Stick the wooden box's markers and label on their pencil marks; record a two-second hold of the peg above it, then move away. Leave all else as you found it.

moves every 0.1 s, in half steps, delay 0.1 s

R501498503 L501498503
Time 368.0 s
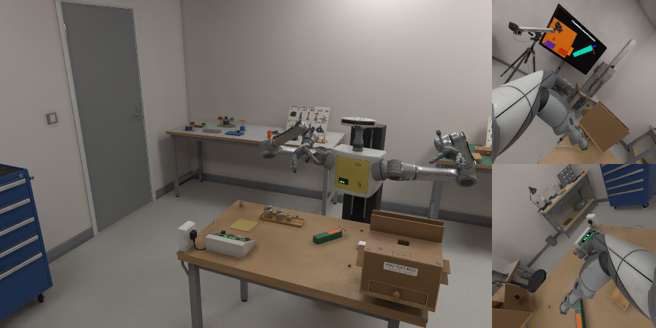C519 R582656692526546415404523484104t509490633i525612635m507613635r489613631e540665794 L741645658424530442442508581104t509510633i525388635m506387635r489387631e820693736

Li499500500m500502500
Li497500500m499521498r500511501
R498498504 L498498504i494500500m499547484r499545493
Li493500500m500557458r499563468
Lm501539455r500551443
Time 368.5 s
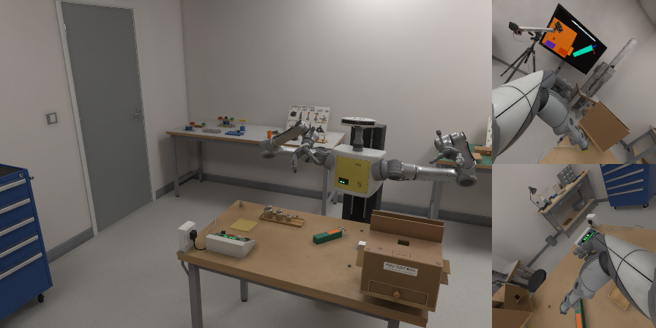C519 R582656692526546415404523484104t509490633i525612635m507613635r489613631e540665794 L741645658424530442442508581093t509510633i521388635m506414631r488407632e820693736

Lm501515469r500522451
Lr501503475
Lm500501493r501499493
hold
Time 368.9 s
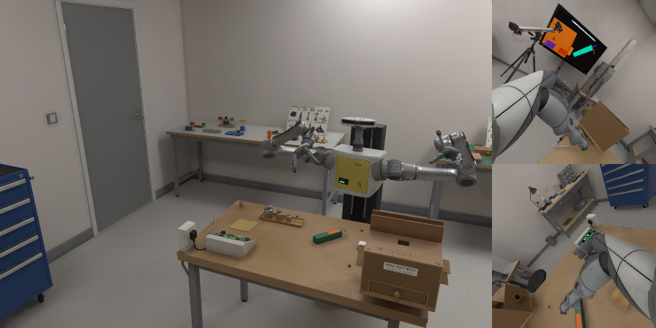C519 R582656692526546415404523484104t509490633i525612635m507613635r489613631e540665794 L741645658424530442442508581073t509510633i517389635m506453585r488457573e820693736

R501496503 L500494504
R501490503e500492500 L500488504e500490500
R500480504e500482500 L501480503e500480500
R500470504e498472499 L499470502e500470500
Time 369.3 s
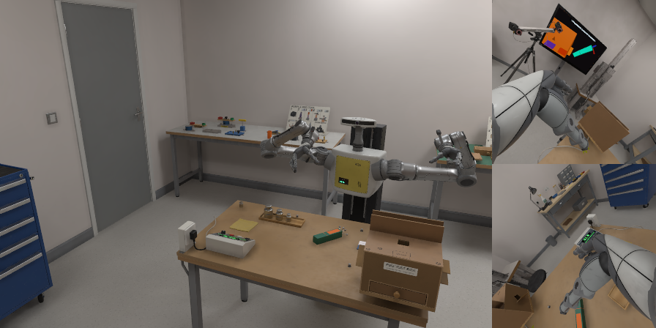C519 R582655692526546415404523484104t509490633i525612635m507613635r489613631e541664794 L741644658424530442442508581073t509510633i517389635m506453581r489456571e820692736

R498462504e498464499 L498460504e500462500
R499456502e500458500 L500454504e500456500
R501448503e504454497 L501448503e498454495
R500450504e502458496 L501452503e499456493
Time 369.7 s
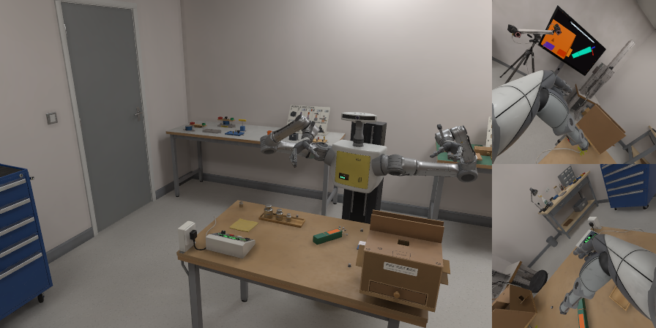C519 R582647692526546415404523484104t509490633i525612635m507613635r489613631e540656794 L741636658424530442442508581073t509510633i517389635m506453580r489456571e820684736

R500456504e501460498 L498454504e499458497
R499458502e500462500 L498456504e499458497
R499464502e500466500 L500462504e500464500
R500466504e498468499 L501466503e500468500
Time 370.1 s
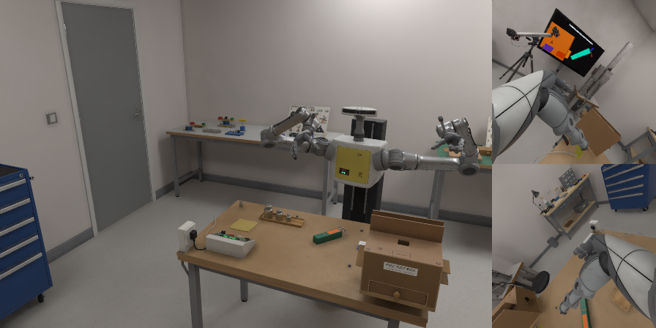C519 R582637692526546415404523483104t509490633i525612635m507613635r489613631e541646794 L741626658424530442442508581073t509510633i517389635m506453580r489456571e820674735

R500460504e498464499 L501460503e500462500
R501456503e500458500 L500456504e500456500
R498460504e500462500 L500458504e500460500
R498460504e500464500 L501460503e500462500
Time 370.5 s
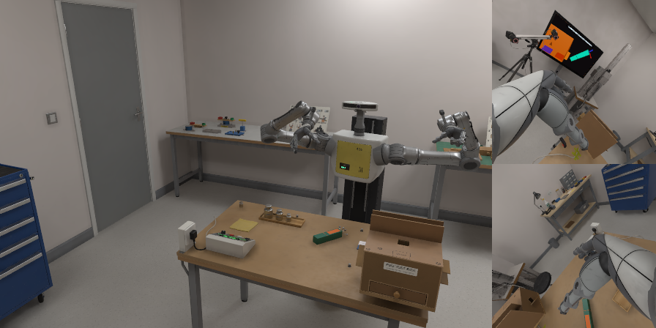C519 R582629692526546415404523483104t509490633i525612635m507613635r489613631e541638794 L741618658424530442442508581073t509510633i517389635m506453580r489456571e820666736

R501460503e501464498 L499460502e499462497
R501466503e501468498 L500464504e499466497
R500468504e498472499 L500468504e500470500
R498462504e498466499 L500464504e500464500
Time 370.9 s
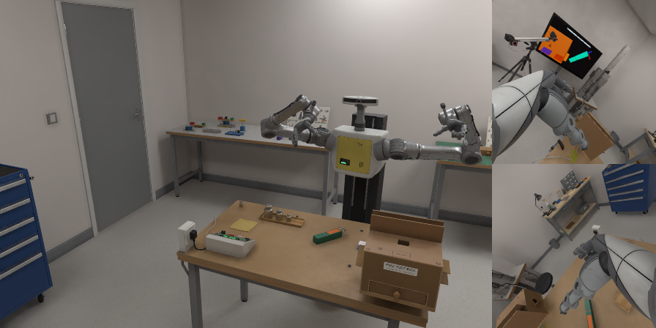C519 R582621692526546415404523484104t509490633i525612635m507613635r489613631e541630794 L741610658424530442442508581073t509510633i517389635m506453580r489456571e820658735

R498458504e500460500 L498456504e500458500
R500462504e500462500 L498458504e500460500
R500462504e500464500 L501460503e500462500
R501462503e501464498 L501464503e500464500
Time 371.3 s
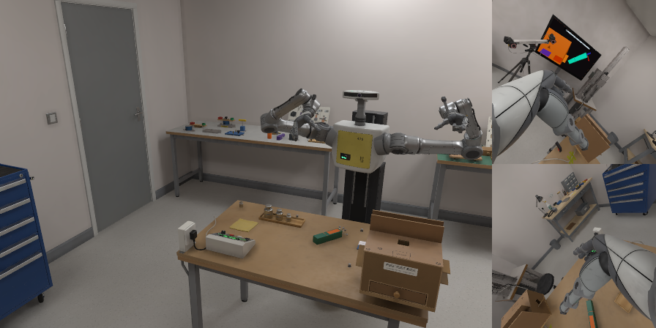C519 R582612692526546415404523484104t509490633i525612635m507613635r489613631e541622794 L741601658424530442442508581073t509510633i517389635m506453580r489456571e820649735

R501462503e501466498 L500464504e499466497
R500466504e499470497 L500466504e499468497
R498462504e498464499 L500460504e500462500
R498458504e500458500 L498454504e500456500
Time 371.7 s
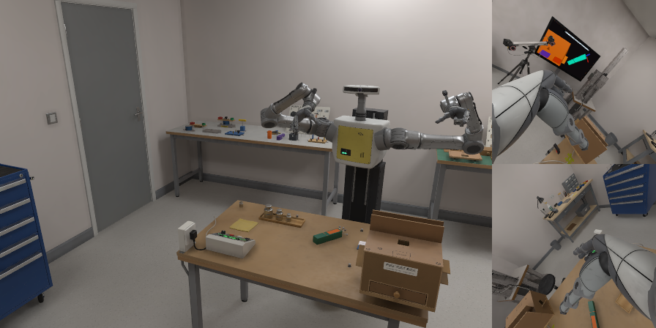C519 R582604692526546415404523484104t509490633i525612635m507613635r489613631e541614794 L741594658424530442442508581073t509510633i517389635m506453580r489456571e820642735

R500458504e500460500 L498456504e500456500
R500464504e500464500 L500464504e501464503
R501472503e498470499 L501472503e502470505
R501482503e498480499 L501482503e501480503
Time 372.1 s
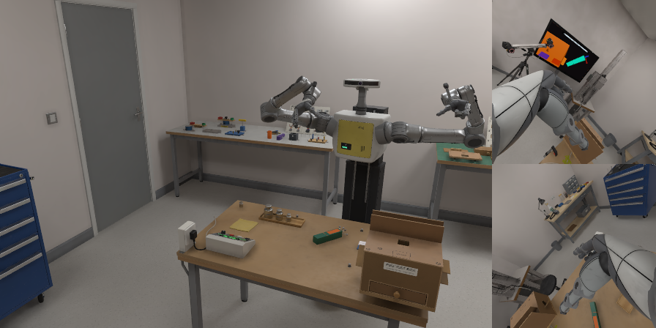C519 R582596692526546415404523484104t509490633i525612635m507613635r489613631e541605794 L741585658424530442442508581073t509510633i517389635m506453580r489456571e820633736

R500492504 L500492504
hold
hold
L498496504
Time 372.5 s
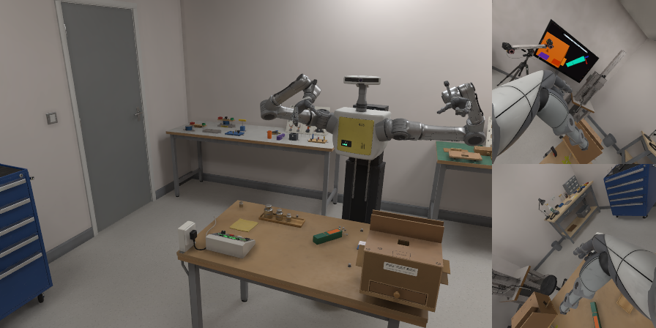C519 R582594692526546415404523484104t509490633i525612635m507613635r489613631e540603795 L741583658424530442442508581073t509510633i517389635m506453580r489456571e820631737

hold
hold
B504499498
B513498493
R496500500 B523497487
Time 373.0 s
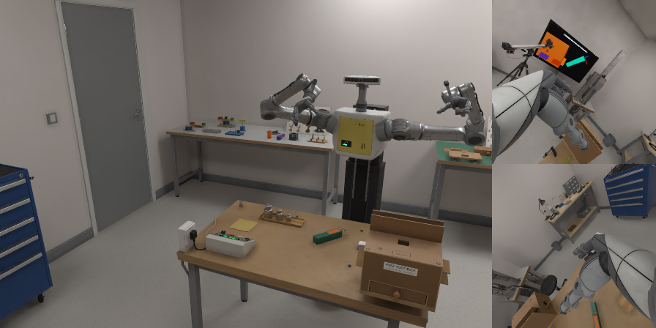C519 R582594692525546415404523484104t509490633i525612635m507613635r489613631e540603795 L741583658424530442442508581073t509510633i517389635m506453580r489456571e819631736

B531495482
B539493478
B546492474
B552491471
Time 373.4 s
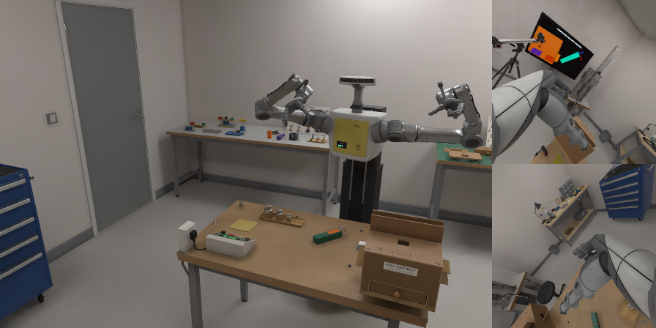C519 R566594689521546414403523489104t509490633i525612635m507613635r489613631e529603793 L723583646421530447446508584073t509510633i517389635m506453580r489456571e806630720

B556490469
B558489468
B558489467
B557490468
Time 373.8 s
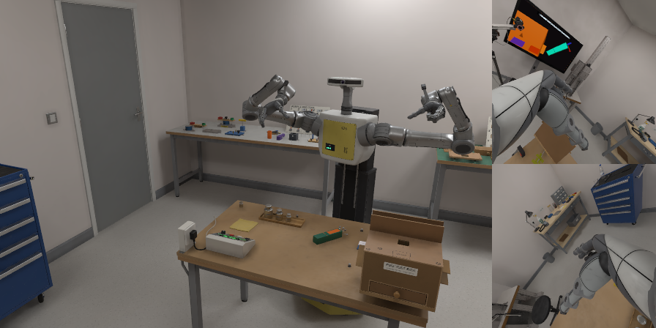C519 R536594685513546412403523498104t509490633i525612635m507613635r489613631e510603792 L688583628416530454454508589073t509510633i517389635m506453580r489456571e778630693

B554490469
B550491472
B543493475
B536494479
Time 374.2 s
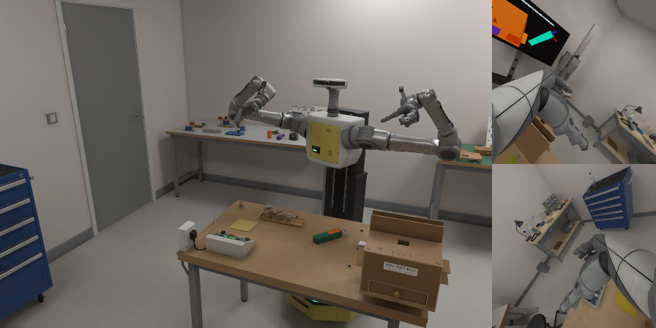C519 R506594684504546411403523507104t509490633i525612635m507613635r489613631e491603794 L652583613412530462463508593073t509510633i517389635m506453580r489456571e749631670

B528495484
B519497490
B509499495
hold
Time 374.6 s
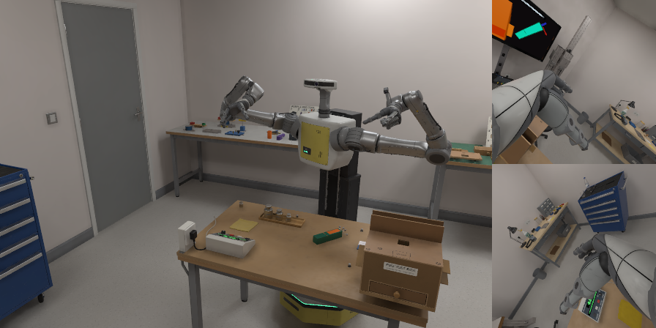C519 R490594685500546411403523512104t509490633i525612635m507613635r489613631e481602795 L633583606411530467468508594073t509510633i517389635m506453580r489456571e732631658

hold
hold
hold
hold
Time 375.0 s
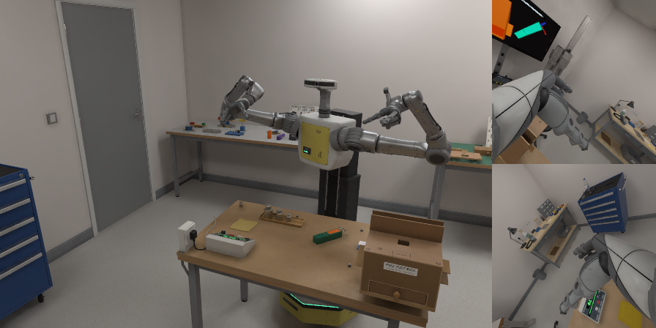C519 R491593685499546411403523512104t509490633i525612635m507613635r489613631e481602795 L634583606410530467468508594073t509510633i517389635m506453580r489456571e731631658

hold
hold
hold
hold
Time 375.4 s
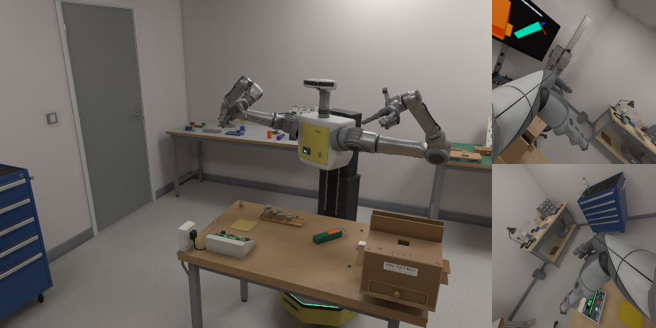C519 R490594685500546411403523512104t509490633i525612635m507613635r489613631e481603795 L632583606411530467468508594073t509510633i517389635m506453580r489456571e731631657

hold
hold
L499502502502500501500
L496508498504500502500
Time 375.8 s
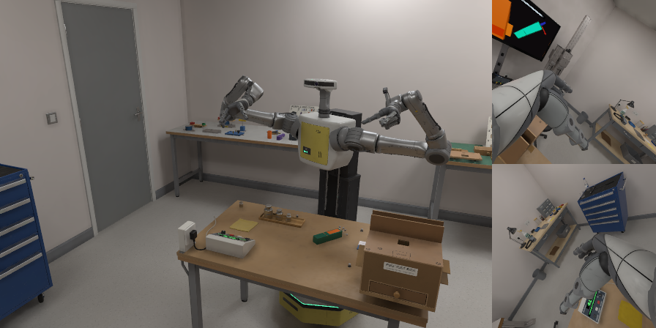C519 R490594685500546411403523512104t509490633i525612635m507613635r489613631e481603795 L633583606411530467468508594073t509510633i517389635m506453580r489456571e731631657

L493512496505500503500e493512487
L490518492507502504500e490516485
L488524489510502503500e488514484
L483530489513502505500e486518481
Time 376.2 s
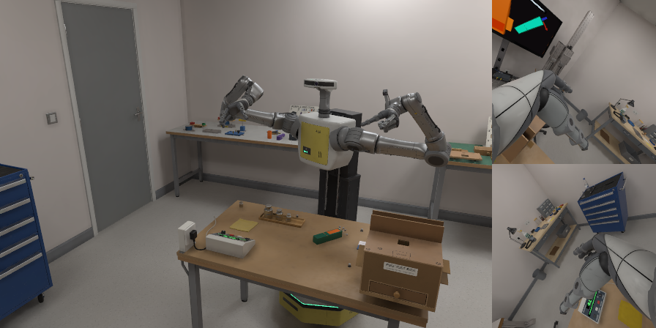C519 R490594685500546411403523512104t509490633i525612635m507613635r489613631e481603795 L631586604410529469469504595073t509510633i517389635m506453580r489456571e730633656

L477534487515502506500e485520478
L474540486515502506500e480524475
L469544485517502507500e478524474
L462548486519504506500e475526470
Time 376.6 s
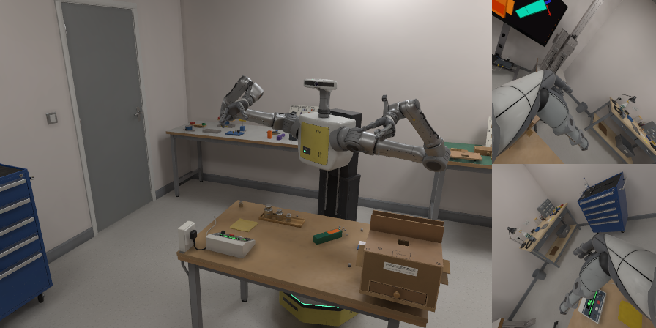C519 R490594685500546411403523512104t509490633i525612635m507613635r489613631e481603795 L626594601408528473470492595073t509510633i517389635m506453580r489456571e726638651

L456552489520504504500e471528466
L450556491522504505500e466526466
L442560493524506506500e465528465
L436560497523506504500e456524460
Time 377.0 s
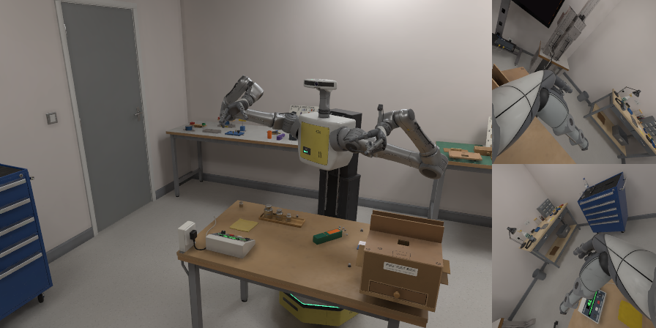C519 R490594685499546411403523512104t509490633i525612635m507613635r489613631e481603795 L616607598406527481474475593073t509510633i517389635m506453580r489456571e720644644

L430562503524506502500e452524458
L424564509525508500500e451522457
L422564514523508499500e446522457
L418562521524508497500e438516455
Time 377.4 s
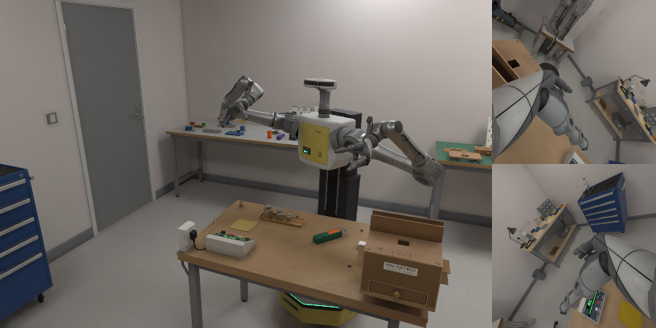C519 R490594685499546411403523512104t509490633i525612635m507613635r489613631e481603795 L600621598404528491480458588073t509510633i517389635m506453580r489456571e710650636

L414562528523508496500e436512455
L413562534522508494500e431508455
L414562539521508491500e430502457
L416560545517508489500e429496459
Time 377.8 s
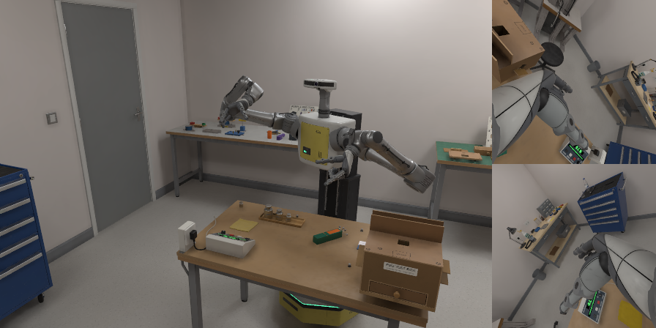C519 R490594685499546411403523512104t509490633i525612635m507613635r489613631e481602795 L581636603405531502483443581073t509510633i517389635m506453580r489456571e696653626

L418558549516508488500e426492459
L424556552514506487500e425486461
L433556552511506483500e424480465
L440554551508504482500e424474467
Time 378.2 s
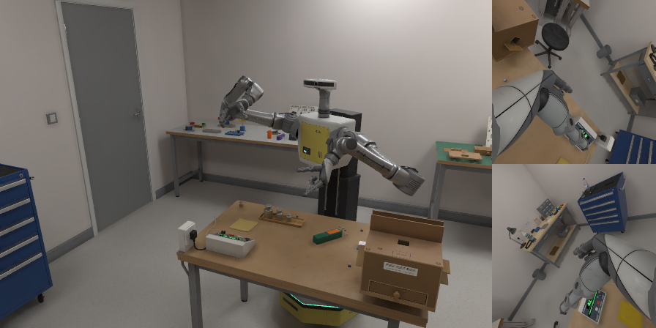C519 R490594685499546411403523512104t509490633i525612635m507613635r489613631e481602795 L562650613408538511482435574073t509510633i517389635m506453580r489456571e680651617

L447552551503504481500e427470471
L455550548502502480500e428466474
L463548541499500481500e430460477
L473544533497498480500e433454481
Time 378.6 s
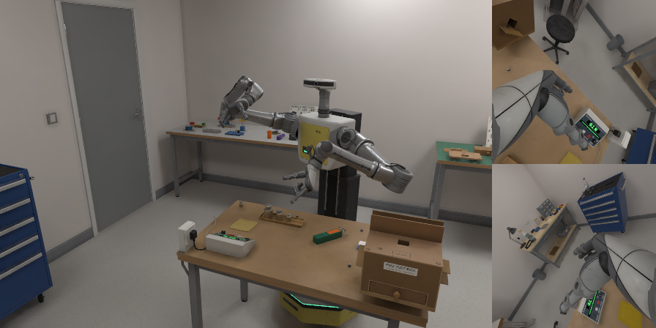C519 R490594685499546411403523512104t509490633i525612635m507613635r489613631e481602795 L550663624414550514474435572073t509510633i517389635m506453580r489456571e664645611

L482542524493496480500e435448485
L490538518490494481500e441446488
L497534510490494481500e445446492
L504530500487492482500e450446495
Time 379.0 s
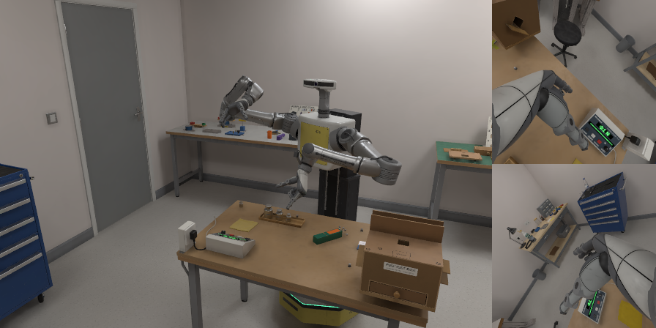C519 R490594685499546411403523512104t509490633i525612635m507613635r489613631e481602795 L546673629422562508463444574073t509510633i517389635m506453580r489456571e651633607

L512524491484490484500e453446499
L518518485483488486500e458444502
L521514478483488486500e463444505
L524508472480486487500e465444506
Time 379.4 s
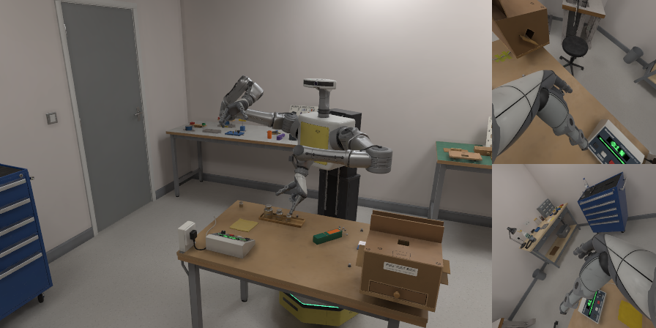C519 R490594685499546411403523512104t509490633i525612635m507613635r489613631e481602795 L548680626430571495451457576073t509510633i517389635m506453580r489456571e642621607

L528502465479486488500e471446507
L530496462481486489500e477446508
L533492461482486492500e480450512
L535488462482486492500e482452513
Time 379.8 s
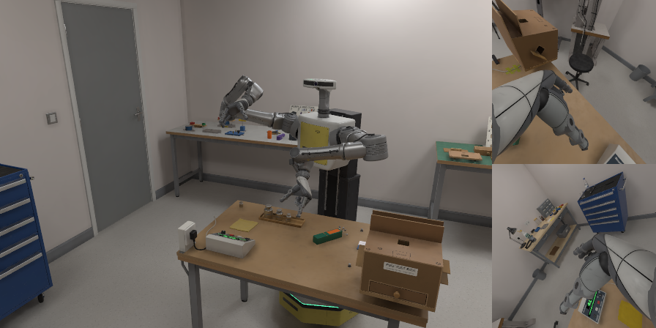C519 R490594685500546411403523512104t509490633i525612635m507613635r489613631e481602795 L554681618437574477441473576073t509510633i517389635m506453580r489456571e637608608

L535486462481486494500e484456512
L532482463482486495500e484460512
L534480464482486495500e487464511
L532480467484488496500e490468510
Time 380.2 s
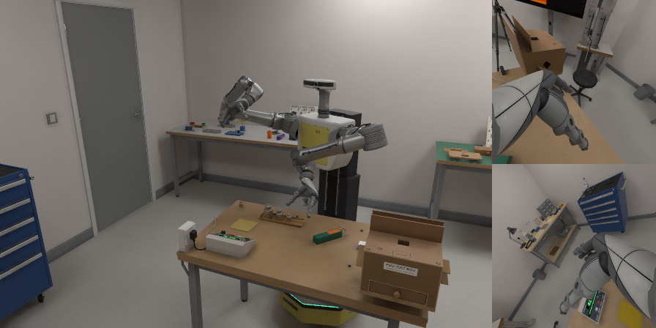C519 R490594685500546411403523512104t509490633i525612635m507613635r489613631e481602795 L561678608443572461433486573073t509510633i517389635m506453580r489456571e635598611

L530480471486488497500e492472510
L528480474487490499500e491474511
L524482477489492499500e495480509
L521484482489492499500e494482506
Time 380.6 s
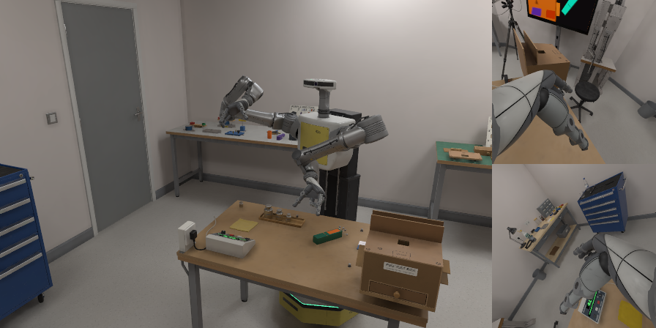C519 R490594685500546411403523512104t509490633i525612635m507613635r489613631e481602795 L568674600447568449427495568073t509510633i517389635m506453580r489456571e635591613

L518486485491492500500e493486505
L512488491494494499500e494490503
L510492494e494492503
hold
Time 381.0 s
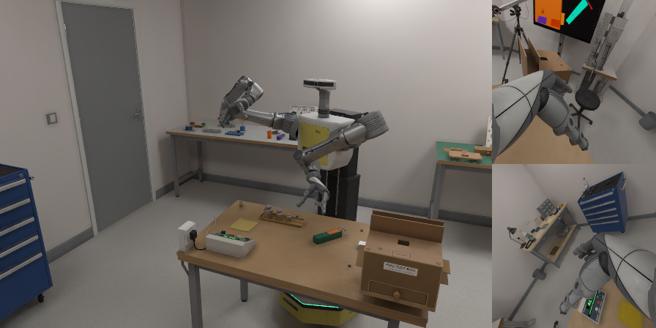C519 R490594685500546411403523512104t509490633i525612635m507613635r489613631e481602795 L572671596451565442423499564073t509510633i517389635m506453580r489456571e635587614

hold
hold
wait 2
L503496504
hold
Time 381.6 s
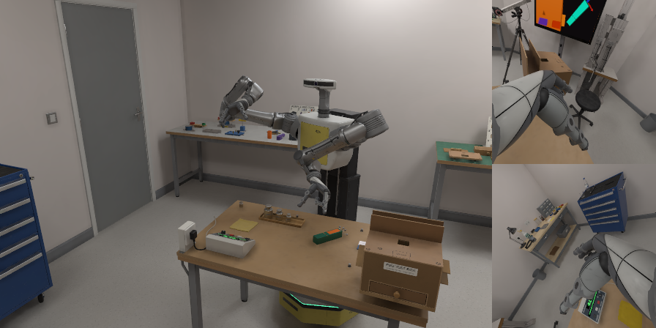C519 R490594685500546411403523512104t509490633i525612635m507613635r489613631e481602795 L573671595451565442423500564073t509510633i517389635m506453580r489456571e635587615

L503496504
hold
hold
L510524515500492500500t500497501i499501500
L522550530500482500500t501494501i500504501
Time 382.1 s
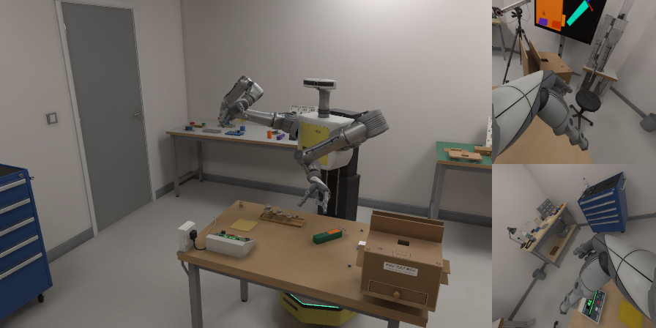C519 R490594685500546411403523512104t509490633i525612635m507613635r489613631e481602795 L573670595451565442423500564073t509510633i517389635m506453580r489456571e636586615

L534556551500476500500t502491500i500507500
L547554565503474499500t502490500i500507499
L556548572503472499500t502491500i500507499e439544498
L559542578503470499500t502490500i500507499e427534508
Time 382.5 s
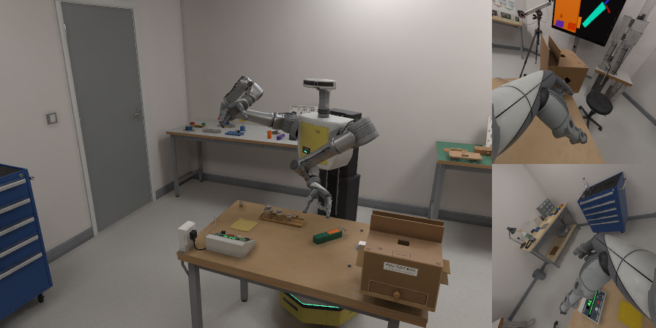C519 R490594685500546411403523512104t509490633i525612635m507613635r489613631e481602795 L581682605461565435414499551057t510500634i516399636m506453580r489456571e624595613

L559538578503472499500t502490500i500508500e423530515
L560536577503472499500t502489500i500510500e427532517
L560536577503470499500t502490500i500510500e439544512
L561534579503470499500t502490500i500511500e440546513
